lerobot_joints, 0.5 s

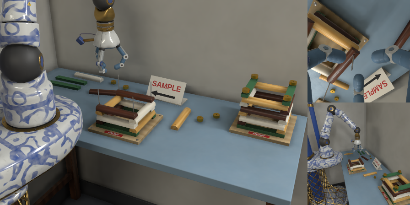R joints -43 19 -40 123 16 44 -27, 422 47 974, -1 -1 -100, 94 33 -1, 42, tips 0 -30 133, 25 15 133, -25 14 133. Torso joints 563. Base. Camera -430 -826 1463, 70 55 -46, 61 -79 0
{"j1.pos": -42.6, "j2.pos": 18.7, "j3.pos": -39.7, "j4.pos": 122.6, "j5.pos": 16.3, "j6.pos": 44.5, "j7.pos": -27.0, "grip.pos": 30, "thumb_x.pos": 0.0, "thumb_y.pos": -29.6, "thumb_z.pos": 132.6, "index_x.pos": 25.4, "index_y.pos": 14.6, "index_z.pos": 132.5, "middle_x.pos": -25.0, "middle_y.pos": 14.5, "middle_z.pos": 132.6, "t1.pos": 563.1, "forward.pos": 0.0, "left.pos": 0.0, "turn_left.pos": 0.0}

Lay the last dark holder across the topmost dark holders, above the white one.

{"j1.pos": -39.7, "j2.pos": 39.0, "j3.pos": -27.7, "j4.pos": 105.2, "j5.pos": 26.0, "j6.pos": 42.4, "j7.pos": -28.3, "grip.pos": 30, "thumb_x.pos": 0.0, "thumb_y.pos": -29.0, "thumb_z.pos": 132.2, "index_x.pos": 25.9, "index_y.pos": 14.7, "index_z.pos": 132.6, "middle_x.pos": -25.2, "middle_y.pos": 14.8, "middle_z.pos": 132.8, "t1.pos": 563.0, "forward.pos": 0.0, "left.pos": 0.2, "turn_left.pos": 0.0}
